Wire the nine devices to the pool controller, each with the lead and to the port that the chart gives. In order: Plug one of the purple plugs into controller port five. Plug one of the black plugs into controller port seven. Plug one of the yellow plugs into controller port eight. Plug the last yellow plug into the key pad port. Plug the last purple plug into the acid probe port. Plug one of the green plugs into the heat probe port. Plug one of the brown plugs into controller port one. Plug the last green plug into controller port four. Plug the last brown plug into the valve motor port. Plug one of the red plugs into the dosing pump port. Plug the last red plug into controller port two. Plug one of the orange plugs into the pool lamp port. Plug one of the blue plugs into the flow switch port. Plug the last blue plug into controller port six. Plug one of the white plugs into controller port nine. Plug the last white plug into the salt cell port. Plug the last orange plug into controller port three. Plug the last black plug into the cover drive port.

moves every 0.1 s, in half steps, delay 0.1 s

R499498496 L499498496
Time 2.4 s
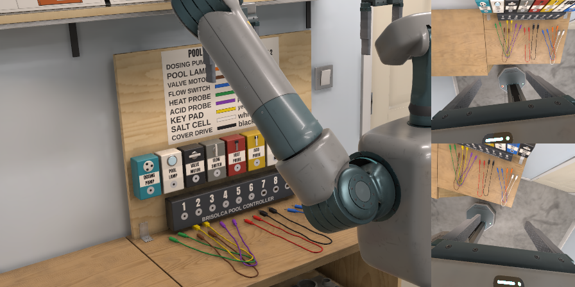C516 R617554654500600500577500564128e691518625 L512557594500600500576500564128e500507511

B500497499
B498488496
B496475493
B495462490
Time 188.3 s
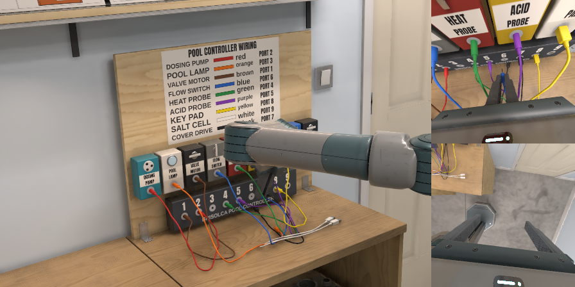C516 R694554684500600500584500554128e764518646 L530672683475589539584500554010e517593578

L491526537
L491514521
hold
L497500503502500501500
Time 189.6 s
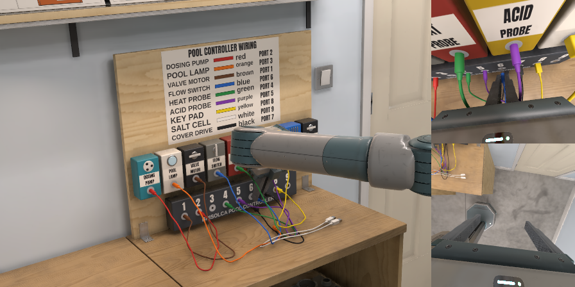C516 R694554684500600500584500554128e764518645 L527677692474588540584500554010e522598585

L484498525
L482498525
L482496525
L482496525
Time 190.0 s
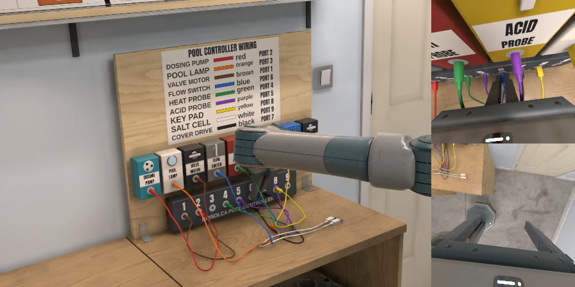C516 R695554684500600500584500554128e763518645 L526677694475589538584500554010e523599587

L488498518
L490498511
L495498503e498498499
L497498503e497496495
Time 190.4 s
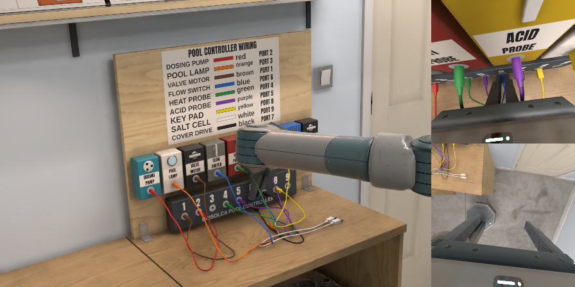C516 R695554684500600500584500554128e763518646 L525677694475589538584501554010e524599588

L497498503
hold
hold
hold
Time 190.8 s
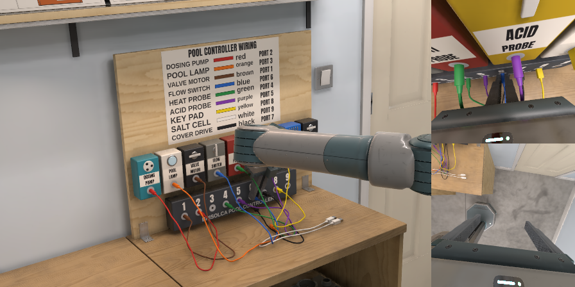C516 R694554684500600500584500554128e764518646 L525677694474589539584500554010e523598588

hold
L499498502502500501510
L500494500
L506482490
L513462478
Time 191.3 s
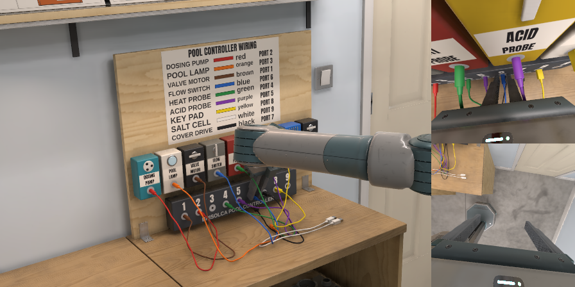C516 R694554685500600500584500554128e764518646 L525677695474588539584500554020e523598587

L520434466
L524412459
L529400453e481442466
L531396451500500500503e483438467
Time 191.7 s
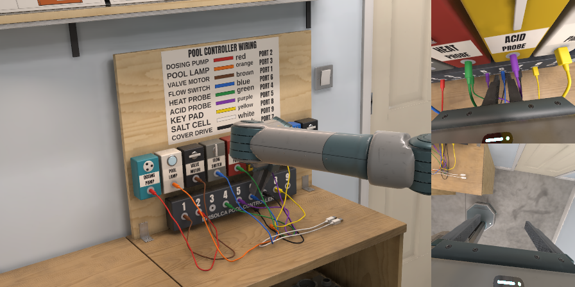C516 R694554684500600500584500554128e764518645 L528669691474588540584500554020e521594584

L531394451e488434470
L534398450498504499500
L547420449498522499500
L564450450498544499500
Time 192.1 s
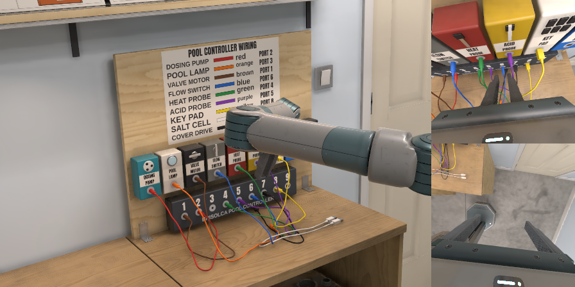C516 R694554684500600500584500554128e764518645 L533651683474588540584500554023e518582577

L575488454498564499500
L582518458496578499500
L585536461495584497500e480524464
L587542463495588497500
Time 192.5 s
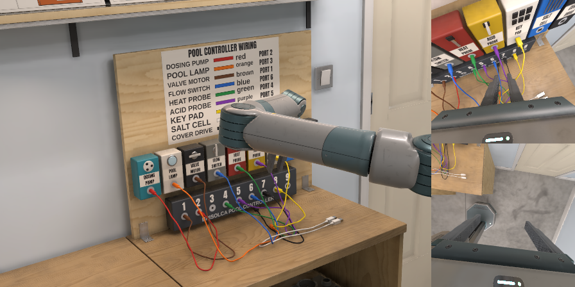C516 R694554684500600500584500554128e763518645 L545648676489589545597501522023e514583569

L587542463496588499500
L588542458496588499500
L588542457498588501500
L586542457498588501500
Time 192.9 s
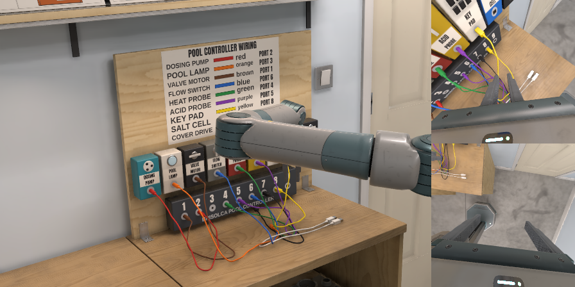C516 R694554684500600500584500554128e763518645 L557655671508590543598501481023e512586567

L586546457498590501500e504536514
Re499496504 L583548460496586501500e509534527
L569550472498566501500e514532529
L550548487498540501500
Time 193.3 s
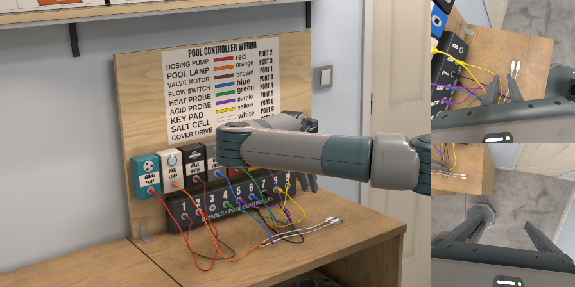C516 R694554684500600500584500554128e764518646 L570662665526590533578500437023e512592568

L528534495500518500500
L512518499
hold
hold
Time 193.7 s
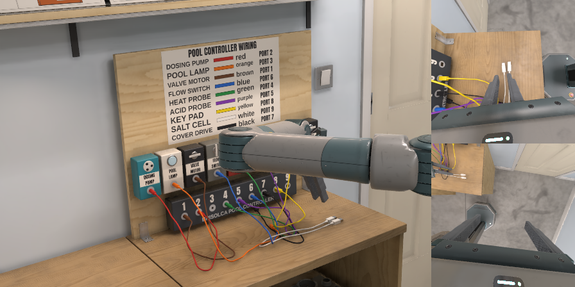C516 R694554684500600500584500554128e763518645 L577668664532591528566500425023e514596571

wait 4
L499498498
hold
hold
L497502497505502495500
L497510495509504487500
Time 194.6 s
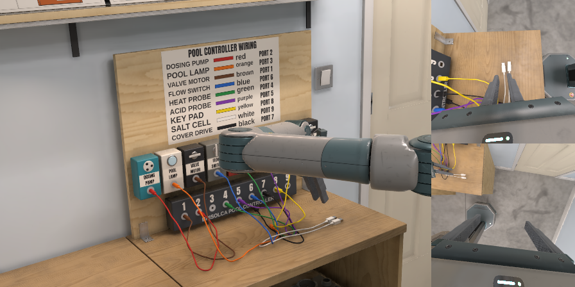C516 R694554684500600500584500554128e764518645 L577669663532591528566500424023e514596571

L499526496516506481500
L504540501519508477500
L515554511516506481500
L525562518511504487500
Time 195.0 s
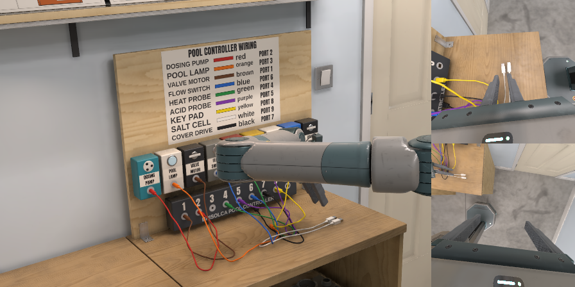C516 R694554684500600500584500554128e764518645 L577672663539586532563500423023e512602566

L530560521
L528550520
L520532511
hold
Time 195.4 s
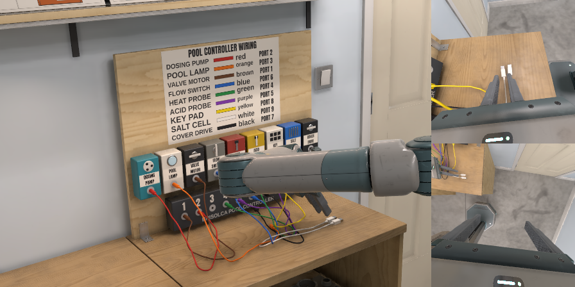C516 R694554684500600500584500554128e764518645 L581682667545582535562500421023e514612568

hold
L501500498
hold
hold
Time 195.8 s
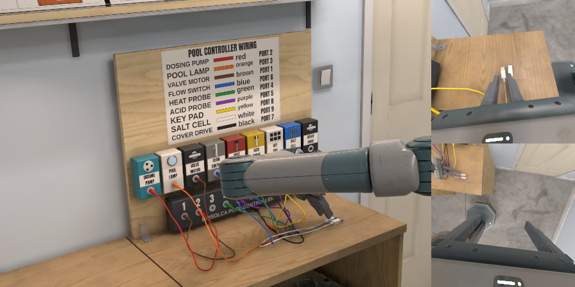C516 R694554684500600500584500554128e764518645 L582684667545582536562500422023e514612568

hold
L512498507500500500477e506496515
L522498515e511494526
L539500529
L549502537
